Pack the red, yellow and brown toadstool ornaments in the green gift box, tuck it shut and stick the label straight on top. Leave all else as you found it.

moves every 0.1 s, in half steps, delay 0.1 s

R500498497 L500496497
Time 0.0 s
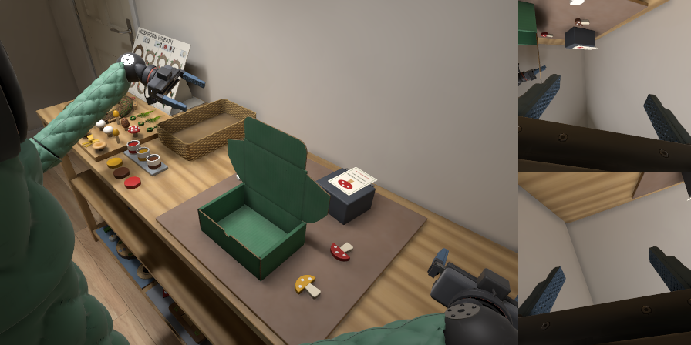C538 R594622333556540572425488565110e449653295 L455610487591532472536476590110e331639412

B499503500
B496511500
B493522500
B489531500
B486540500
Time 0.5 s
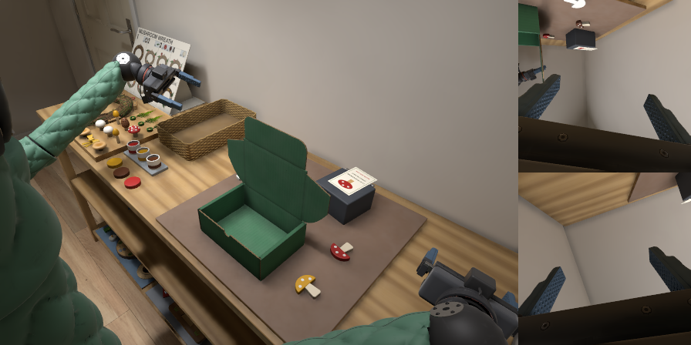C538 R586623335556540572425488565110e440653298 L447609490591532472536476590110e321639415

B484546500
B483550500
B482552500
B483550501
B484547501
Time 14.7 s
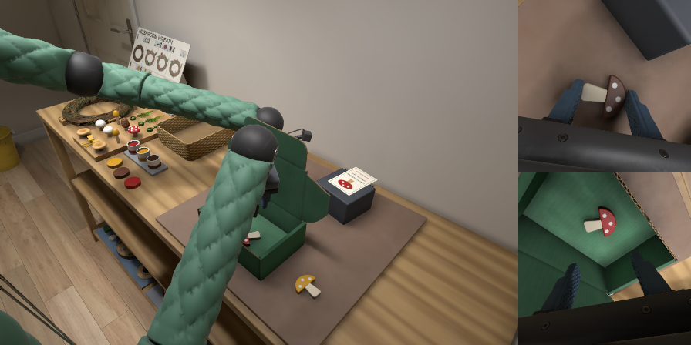C538 R496638392492595532403500475066e449641273 L531661441542590489473500404055e385582462

hold
hold
R502490490499490496500 L491472502497498500500e505488503
R512484477499476490500 L481450511494492502500
R529482454500460484500 L451442532487480506500
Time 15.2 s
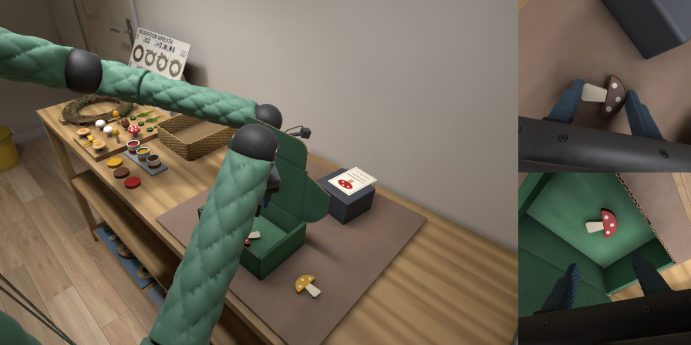C538 R497637390493595530406503467066e453639270 L529656443542590488476498403055e383579465

R542482429499446477514 L419442544478470508500
R550484414498438476500 L396448545472464511500e416500559
R558490405496432474500 L384452537471460515500e409500557
R556496409495430476500 L381454521472458516500e407504549
R553502417495430476500 L379456501473456518500e408506540
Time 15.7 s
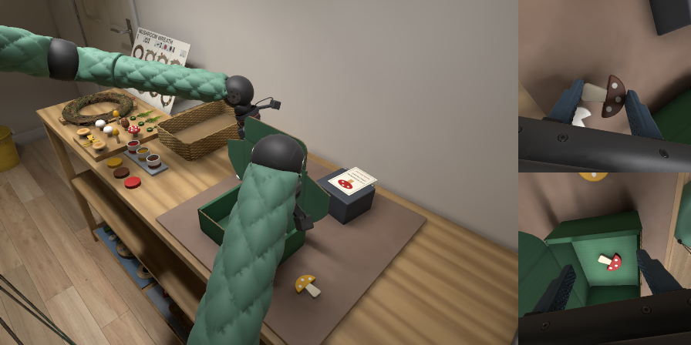C538 R511634367498597525443519420080e469619241 L503643453537591481512475404055e358579483

R545508432496430471500 L379456483474454519500e414504532
R535512449498434470500 L386456463479454521500e429502525
R527516464497434469500 L397458439486454523500
R522520476495434467500 L409460420490454525500
R517520483492434467500 L435464403498456523500
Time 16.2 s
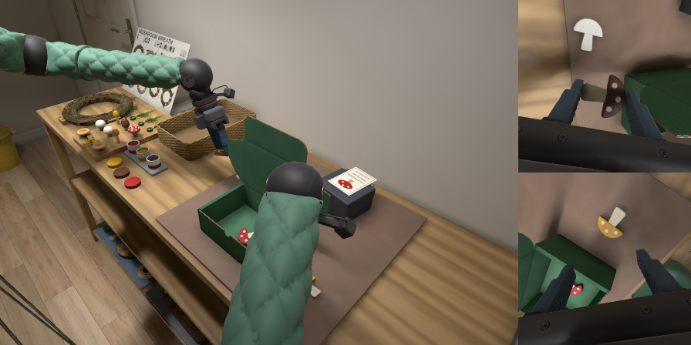C538 R521638354511597523509522403080e477597221 L474632441528594480556468424055e338579490

R517520486491436465500 L461468391507458520500e546500486
R515518490490440467500 L497480386519464516500
R513518491489446469500 L528494391527472513500
R512514495492460478500 L560514411533480508500
R498498501503504503500 L490492525490508495500e465498514
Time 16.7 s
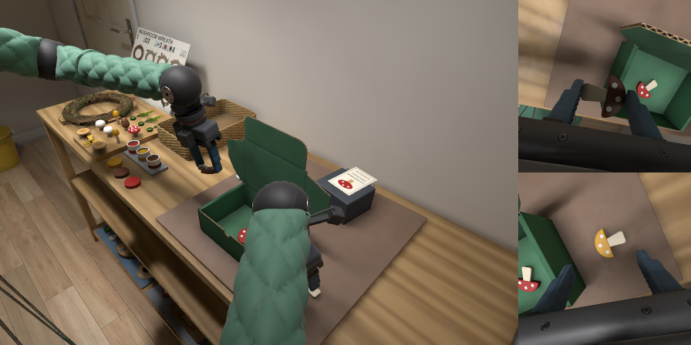C538 R523642353522595523550509414080e483585216 L476629414518598506580489442055e362580480

R496506498 L453486562
L464490541484508493500
R500510506501504504500 L497498497
hold
R502498496500500500500e499518514
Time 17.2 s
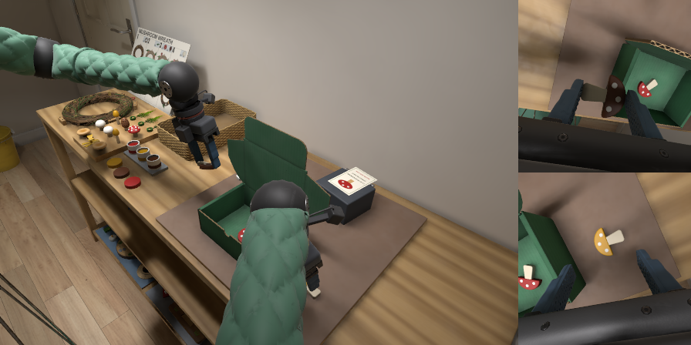C538 R522642352523595524550509414080e482584214 L470628423521598494576480438055e350579486

Re489534518
Re483542517
Re486538517
hold
hold
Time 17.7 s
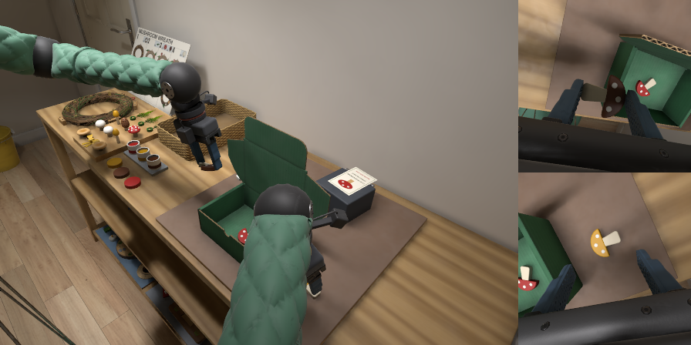C538 R523642351522595524550510414080e478591216 L471628422521598495576480438055e349579486

hold
hold
Re498514510
R499496498e480540517
Re463560524
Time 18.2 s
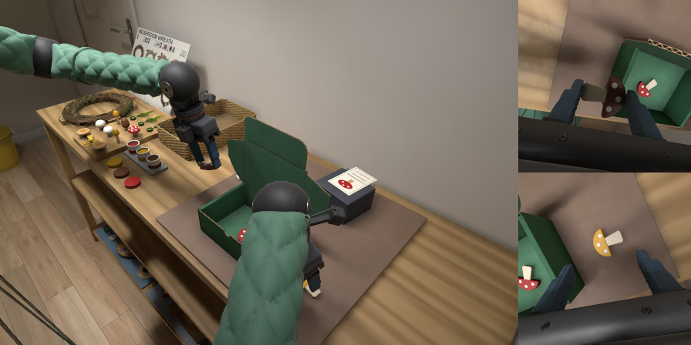C538 R523642351522595524550510414080e475594217 L471628422521598495576480438055e349579486

Re458564528
Re457566529
Re457566532
Re456562535
Re456560538
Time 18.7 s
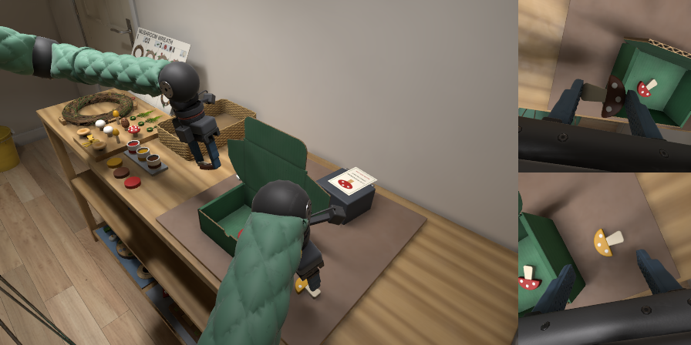C538 R523641352522595524550510414080e462611224 L470628422521598495576480438055e349579486

Re459558541
Re459556544
Re458554547
Re458552549
Re459550551
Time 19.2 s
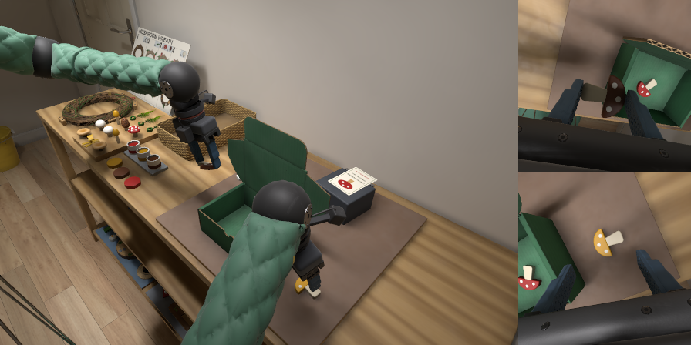C538 R523642351522595524550510414080e449626234 L470628422521598495576480438055e349579486

Re465542549
hold
hold
hold
R502506499498490494500 L508500475507494502500
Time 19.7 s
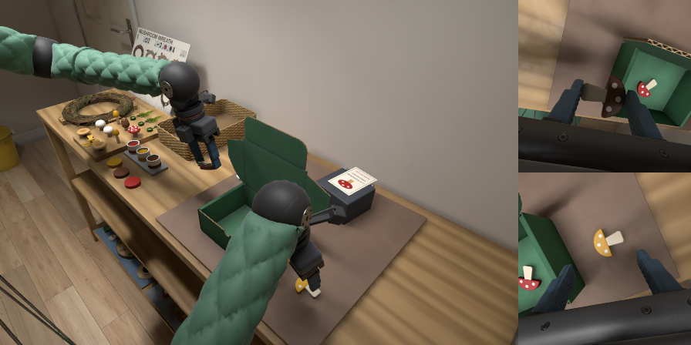C538 R523642351523595524550509414080e444631239 L471628422521598495576480438055e349579486

R507512499495480488500 L522504452515488505500
R510514499494476487500 L553516439525486505500
R510514499494478490500 L579530442534488502500e627494435
R506508500 L592548457537494497500e623492428
R500500500500496497500 L590564478532496494504e600500429
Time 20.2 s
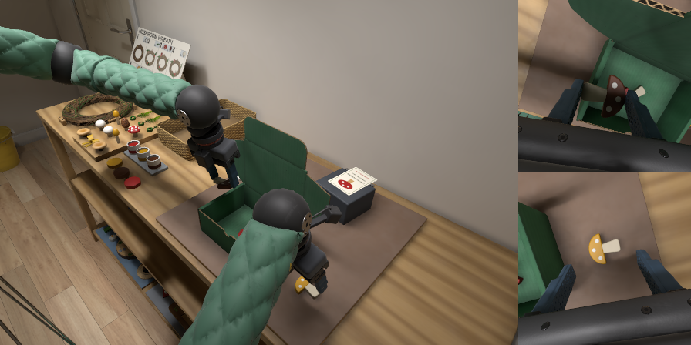C538 R526646351526594523565500424080e448626234 L487636408518596521582497443055e376579472

L559578494522496495500e559516443
L528582502512496495500e529530457
R494492502 L507570505
L500556503
L497544500
